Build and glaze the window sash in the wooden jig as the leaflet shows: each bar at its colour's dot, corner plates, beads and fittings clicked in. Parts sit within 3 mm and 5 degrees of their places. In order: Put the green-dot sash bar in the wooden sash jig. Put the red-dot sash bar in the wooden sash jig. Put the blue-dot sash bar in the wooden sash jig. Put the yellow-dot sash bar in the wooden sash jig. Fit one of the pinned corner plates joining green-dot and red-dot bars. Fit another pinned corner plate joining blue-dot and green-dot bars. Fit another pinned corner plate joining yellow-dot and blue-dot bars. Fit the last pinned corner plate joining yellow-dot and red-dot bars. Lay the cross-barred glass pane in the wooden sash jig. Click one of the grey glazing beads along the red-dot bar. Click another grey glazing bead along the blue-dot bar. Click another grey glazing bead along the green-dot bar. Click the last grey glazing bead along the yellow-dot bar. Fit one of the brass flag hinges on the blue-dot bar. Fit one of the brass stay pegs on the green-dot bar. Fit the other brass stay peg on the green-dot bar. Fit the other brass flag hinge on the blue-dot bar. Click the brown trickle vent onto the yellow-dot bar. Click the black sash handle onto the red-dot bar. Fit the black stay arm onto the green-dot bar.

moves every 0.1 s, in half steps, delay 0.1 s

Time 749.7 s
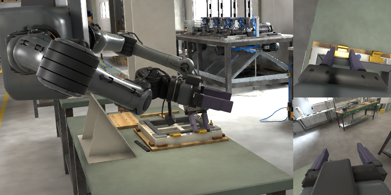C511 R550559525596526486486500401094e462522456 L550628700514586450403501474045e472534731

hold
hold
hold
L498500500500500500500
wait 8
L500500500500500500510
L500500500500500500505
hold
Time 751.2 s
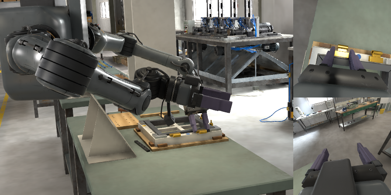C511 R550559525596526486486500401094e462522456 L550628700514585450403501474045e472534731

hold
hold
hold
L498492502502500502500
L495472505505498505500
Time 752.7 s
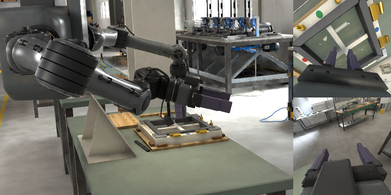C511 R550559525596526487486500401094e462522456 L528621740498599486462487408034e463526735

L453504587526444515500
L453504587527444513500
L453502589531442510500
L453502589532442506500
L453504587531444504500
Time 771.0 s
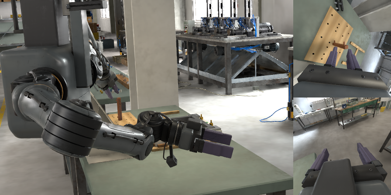C511 R550589525596526486486500401094e461552456 L451602795518581556574452547032e424487710

L522516496514474548500e622510518
L524522499512474547500e624534528
L523526503510474547500e623556534
L524530507510474547500
L524530509510472547500
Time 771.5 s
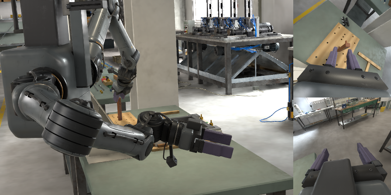C511 R550588525596526486486500401094e462551456 L458608794464569563576483562032e463497717

L523532514510472547500e590622543
L511532516509476543500e563626540
L492524520505484525500e536588525
L479516525502492510500
L479510525
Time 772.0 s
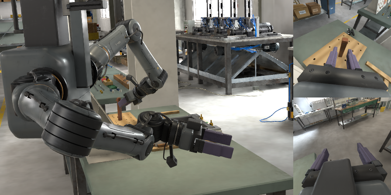C511 R550588525596526486486500401094e461552456 L459615799435550557566500575032e478522725

L479506519
L490502510
hold
hold
L502518498500508500500
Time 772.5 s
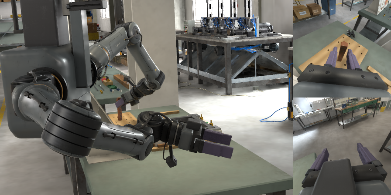C511 R550588525596526486486500401094e461552456 L456616802435550557566500575032e477523726

L502536498500514500500
L500538498500510500500
L500526500
L502512502
hold
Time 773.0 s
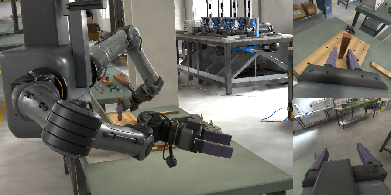C511 R550588525596526486486500401094e461552456 L457624802439550561571500570032e476526727

hold
L500500500500500500468
hold
hold
hold
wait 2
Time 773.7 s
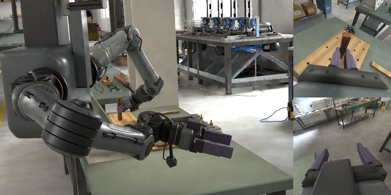C511 R550588525596526486486500401094e461552456 L457624802439550562571500570017e476527728

L500496500
L500474500
L500450500
L500448500
L500458500
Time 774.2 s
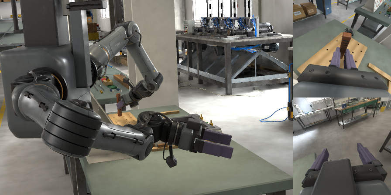C511 R550588525596526486486500401094e461552456 L457617802439550562571500570017e476522726

L500478500
L500492500
hold
hold
L509494476487500495500e497470486
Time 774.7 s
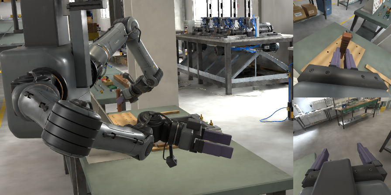C511 R550588525596526486486500401094e461552456 L457612802439550561571500570017e476517724

L522488449471502490500
L534486426458504486500
L540494408447504482500
L545500399443506479500
L546504397442508475500
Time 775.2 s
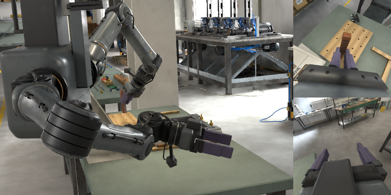C511 R550588525596526487486500401094e461552456 L466610781450578538575517563017e466500718

L546506395443508473500
L548506394445510472500e440474496
L550510394447512470500e439484502
L550510396446512466500e435496509
L548512396448512466500
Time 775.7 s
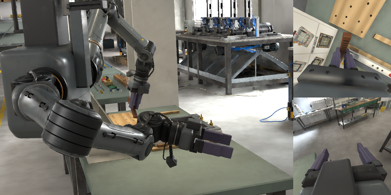C511 R550588525596526487486500401094e461552456 L478612755473596501586523546017e453494717

L550514396452512463500
L550516396455512460500
L549518400457512460500
L542522414462510465500
L533526434472508471500
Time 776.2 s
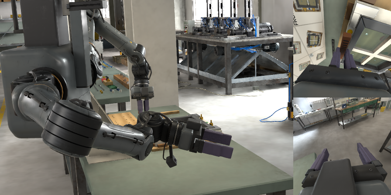C511 R550588525596526487486500401094e461552456 L490616727504592461596508529017e434500723

L519526461484504483500
L507522486
L502512500500500498500
hold
hold
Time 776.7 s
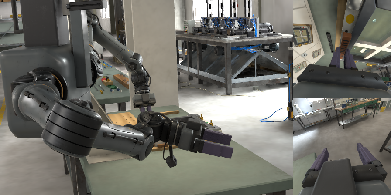C511 R550588525596526486486500401094e461552456 L494622720513587452597500526017e431507727

L500500500
L500502500
L500506500
L500510500
L502510498498500500500
L502510498
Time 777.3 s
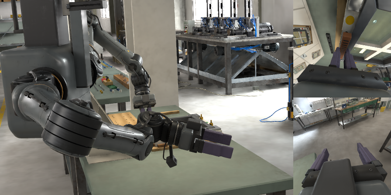C511 R550588525596526486486500401094e462552456 L494623720513587452597500526017e431508728

L500512500
L500512498
L500508498
hold
hold
L500500500
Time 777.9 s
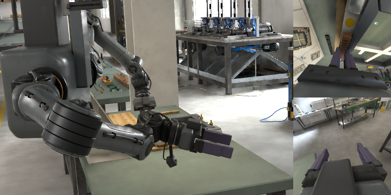C511 R550588525596526486486500401094e462552456 L494625720513586451597500526017e432510729

hold
hold
hold
L500500500500500500510
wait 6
L500496500
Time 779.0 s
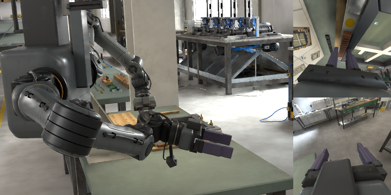C511 R550588525596526486486500401094e461552456 L494625720513586451597500526027e432510729

L500490498
L500488500
L500488500
L502490498
L501490496
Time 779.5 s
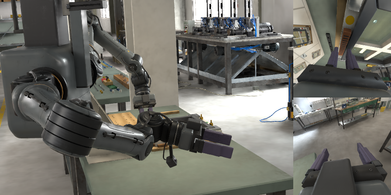C511 R550588525596526486486500401094e461552456 L494622720513586451597500526027e431508728

L501490494
L501494496
L502498498
hold
L500500500500500500473
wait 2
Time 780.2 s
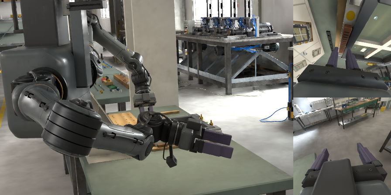C511 R550588525596526486486500401094e462552456 L494621719513586451597500526027e431507727

hold
hold
hold
L500502500
L500506498
